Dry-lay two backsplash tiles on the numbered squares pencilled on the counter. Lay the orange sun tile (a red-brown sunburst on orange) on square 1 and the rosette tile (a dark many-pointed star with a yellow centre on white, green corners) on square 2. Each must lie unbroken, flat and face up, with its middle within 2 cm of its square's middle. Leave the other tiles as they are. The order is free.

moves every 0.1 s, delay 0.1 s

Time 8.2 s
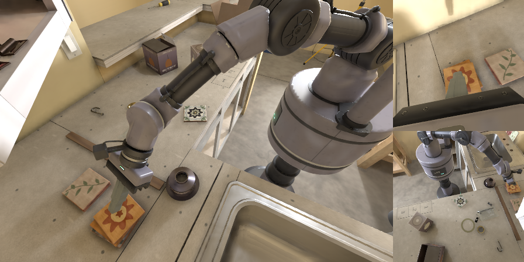C550 R443620285458577451424500565000e537529342

R500500500500500500540
R500500500500500500540
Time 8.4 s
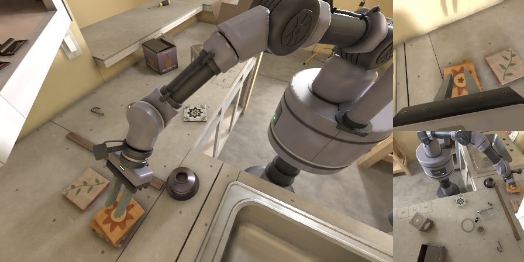C550 R443620285458577451424500565049e537529342

R500500500500500500540
R500500500500500500540
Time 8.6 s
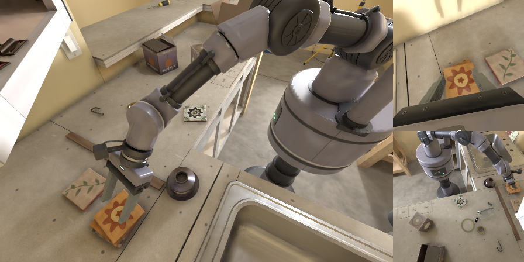C550 R443620285458577451424500565080e537529342

R500500500500500500522
hold
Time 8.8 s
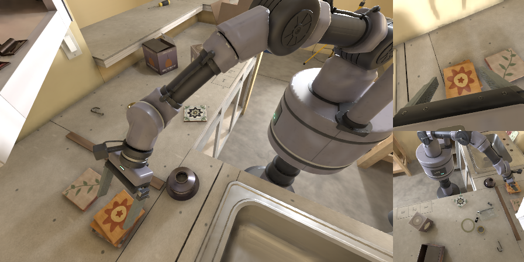C550 R443620285458577451424500565110e537529342

hold
R501504501
R502509503
